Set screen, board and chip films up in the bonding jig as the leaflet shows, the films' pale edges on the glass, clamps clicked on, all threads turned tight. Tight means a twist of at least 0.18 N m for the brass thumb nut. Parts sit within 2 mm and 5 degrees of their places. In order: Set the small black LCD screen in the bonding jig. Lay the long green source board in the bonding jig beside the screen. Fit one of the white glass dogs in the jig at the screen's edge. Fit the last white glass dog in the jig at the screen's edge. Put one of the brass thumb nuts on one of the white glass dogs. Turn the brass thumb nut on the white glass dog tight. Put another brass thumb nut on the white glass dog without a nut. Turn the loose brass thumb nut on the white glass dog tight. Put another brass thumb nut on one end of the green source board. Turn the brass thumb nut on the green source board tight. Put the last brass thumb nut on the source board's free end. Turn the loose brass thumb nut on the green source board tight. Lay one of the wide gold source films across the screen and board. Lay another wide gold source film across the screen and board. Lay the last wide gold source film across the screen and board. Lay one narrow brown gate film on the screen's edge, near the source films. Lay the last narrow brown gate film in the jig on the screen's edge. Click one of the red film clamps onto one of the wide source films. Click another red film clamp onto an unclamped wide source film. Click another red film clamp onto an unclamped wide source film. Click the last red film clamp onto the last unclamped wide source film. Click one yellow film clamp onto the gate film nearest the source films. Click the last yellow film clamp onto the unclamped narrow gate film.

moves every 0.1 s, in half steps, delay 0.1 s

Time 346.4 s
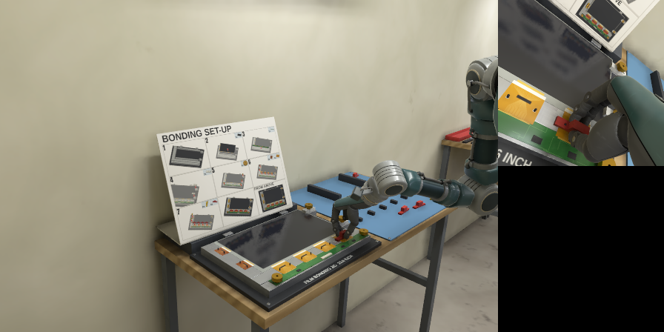C517 R567628511496600502438496578006t515535623i523556625m507557624r490542556l478542550e660600519

R502526498
R502514498
R502504498
R502496498
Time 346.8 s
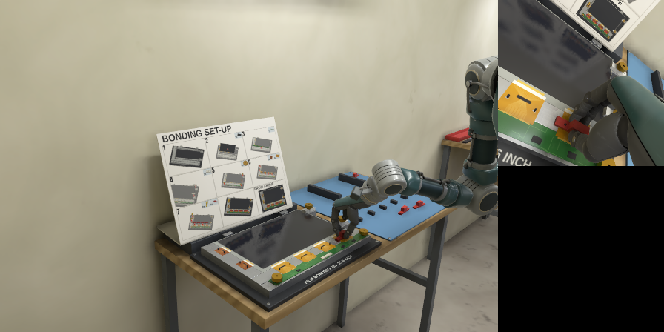C517 R567628511497600501438497578006t515535623i523556625m507557624r490542556l478542550e659600520

R502496498
hold
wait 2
R502496498
R504496498
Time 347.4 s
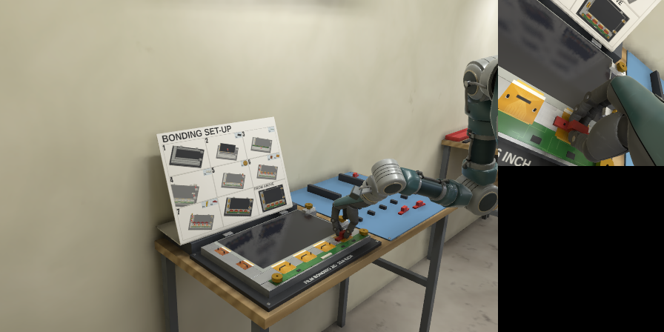C517 R567627511498600502438497578006t515535624i523556625m507557625r490542556l478542550e659601519

hold
R504496498
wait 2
Rt501512496i499493497m499494497
Rt500499500i500499500m500499500
Ri500501500m500501500
Rt500499500i499501500m500501500
Rt500498499i499502499m500502499
